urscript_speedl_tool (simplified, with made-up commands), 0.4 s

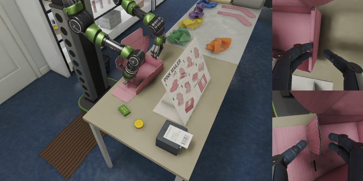R -75 788 857, -2 80 60, 62 -46 64, 46, tips 0 -32 145, 12 31 146, -12 31 146. L 102 751 1026, -16 98 -15, 61 22 76, 25, tips 0 21 146, 12 -20 147, -12 -23 149. Base. Camera 1597, -4 73 68, 100 5 0

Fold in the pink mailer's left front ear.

right: speedl(in_tool([-0.009, -0.001, -0.130, -0.19, -0.19, -0.30]), a=5)
right: rq_move(155)
right: set_thumb([0.000, 0.004, 0.002])
right: set_index([0.000, -0.003, 0.001])
right: set_middle([0.000, 0.000, 0.000])
left: speedl(in_tool([-0.042, -0.017, 0.056, 0.08, 0.37, 0.01]), a=5)
left: rq_move(207)
left: set_thumb([0.000, 0.000, 0.000])
left: set_index([0.000, 0.000, 0.000])
left: set_middle([0.000, 0.026, -0.011])
set_base([0.000, 0.000, 0.000])
